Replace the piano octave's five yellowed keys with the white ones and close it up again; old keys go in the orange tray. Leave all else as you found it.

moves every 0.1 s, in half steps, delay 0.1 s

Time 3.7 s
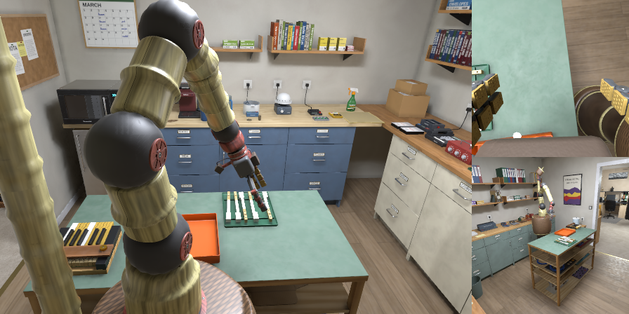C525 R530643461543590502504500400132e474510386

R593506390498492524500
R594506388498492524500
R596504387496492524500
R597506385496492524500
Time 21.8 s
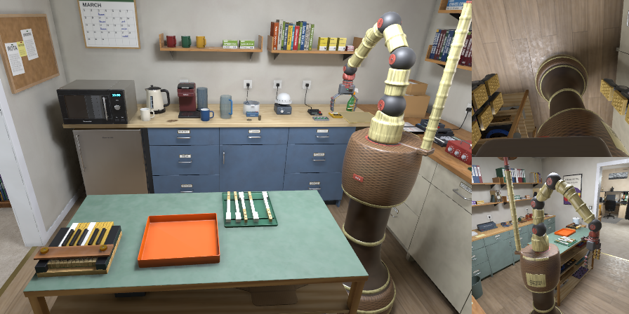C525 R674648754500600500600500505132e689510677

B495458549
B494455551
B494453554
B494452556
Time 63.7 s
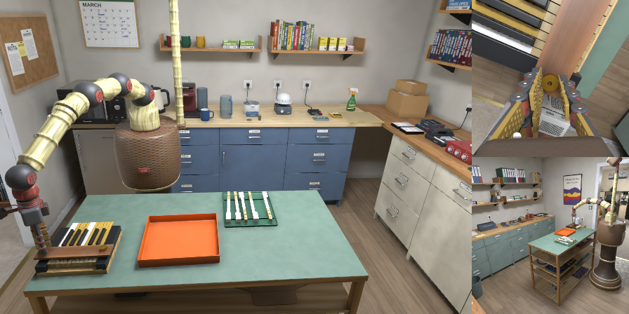C525 R333692456500600500571500429022e352580552

R501488504500424500500
R501488504500468500500
Re502528499
hold
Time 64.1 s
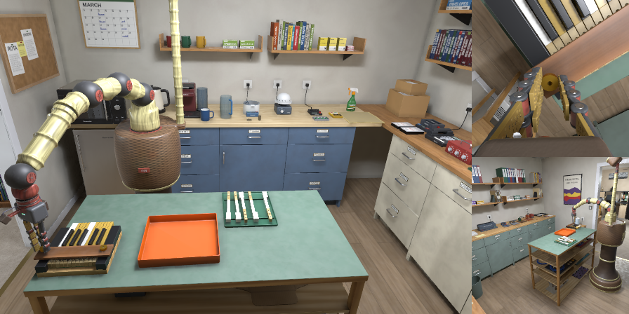C525 R333691456500600500591500458022e352580552

hold
hold
R502484509500508500500
R500474516500518500500
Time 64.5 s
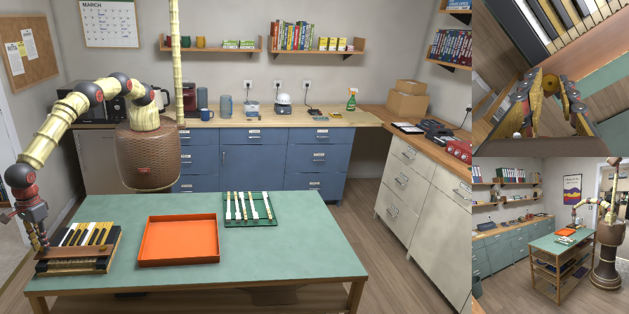C525 R333691456500600500590500456022e352579552

R498468531500538500500
R499474543500558500500
R498482555500580500500
R496492563502594501500
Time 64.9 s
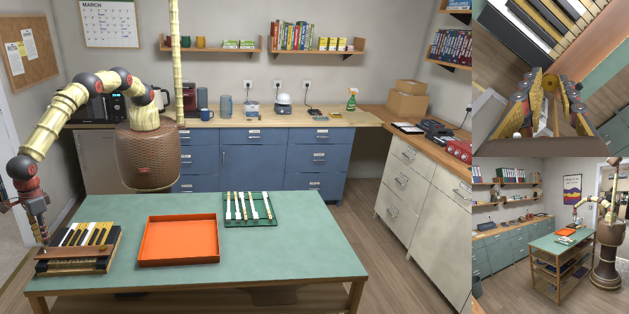C525 R332686464500600499567499425022e351568557

R496504561502590501500
R496516553502578501500
R498528537502556501500
R500536525502534501500
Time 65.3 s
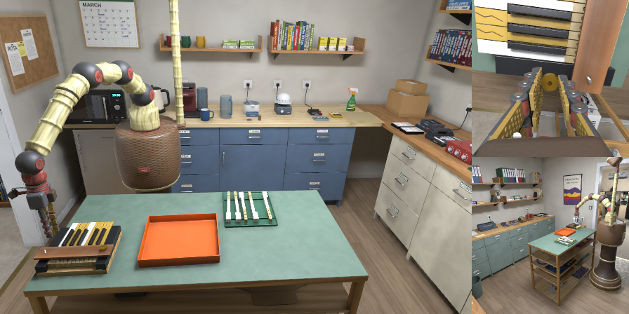C525 R331690474500600500518500402022e350563561

R501536513
R500532506500504500500
R501520502
R501512504498502501512
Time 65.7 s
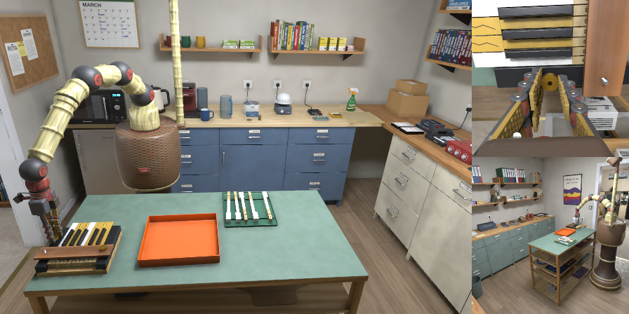C525 R331697475500600500511500401022e350567559

R501502502498500501500
hold
hold
hold
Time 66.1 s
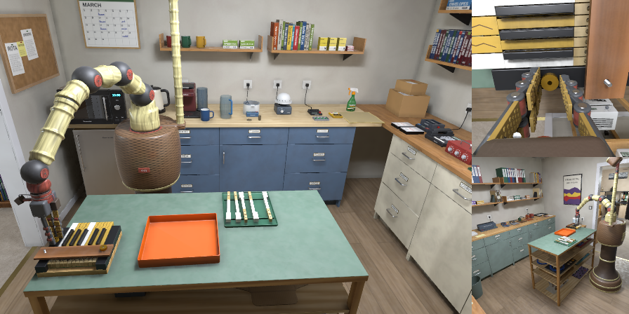C525 R331698475500600499511500401034e350567559

hold
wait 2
R501480502
R501462502500504500500
R506448500500516500500
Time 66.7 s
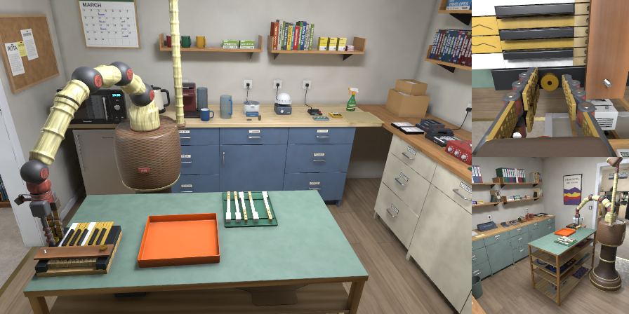C525 R331696475500600499511499401034e350565560

R515448500500532500500
R526456495500558500500
R535470493502582501500
R544484491502602501500
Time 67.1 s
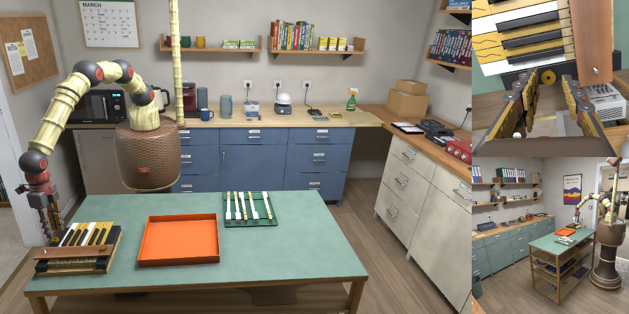C525 R334687475500600499481499402034e353560561

R548490490499612502500
R548492490499616502500
R550490491500618500500
R548490490500618500500
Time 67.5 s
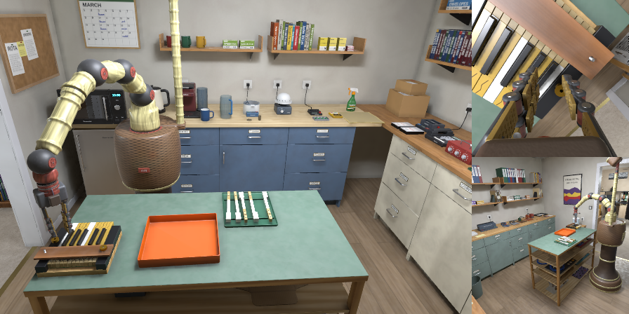C525 R343686472499600500417499444034e358560560

R548492492500618500500
R548494492500618500500
R548492492500618500500
R548492490500618500500
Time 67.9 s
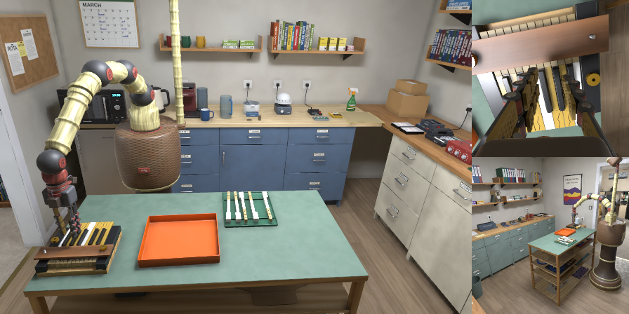C525 R353685469500600500403500524034e363561559

R548492490500618500500
R548494492500618500500
R548492492500618500500
R546490490500618500500
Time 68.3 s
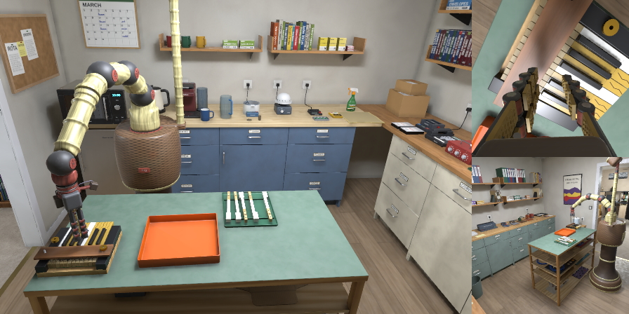C525 R363684467500600500452500588034e368562558

R548490490499618502500
R546494492499618502500
R548494492500616500500
R546494492498616499500
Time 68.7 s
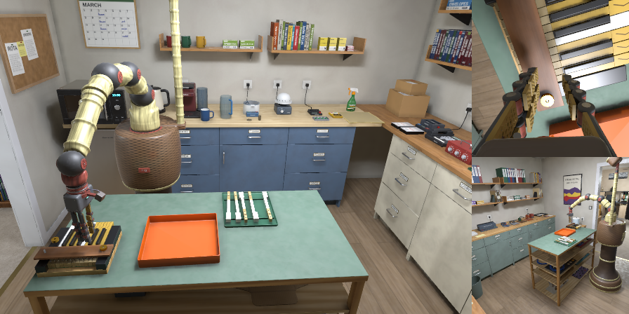C525 R373683465499600500532500595034e373563557

R544494491498612501500
R537502493499598502500
R531510494500578500500
R519518497500550500500
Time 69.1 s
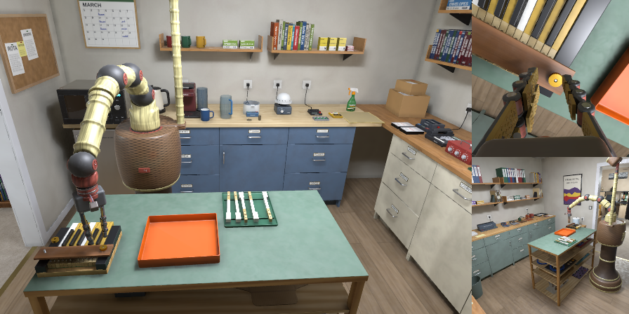C525 R381683462499600500587501549034e378566556

R508520500498528499500
R501512502
hold
R497494503500500500500
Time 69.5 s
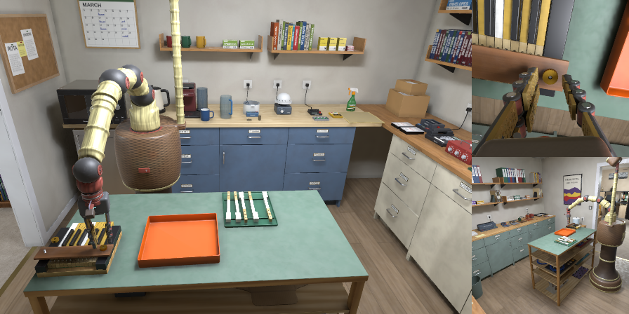C525 R384687462500600500595501532034e378568555

hold
hold
hold
hold
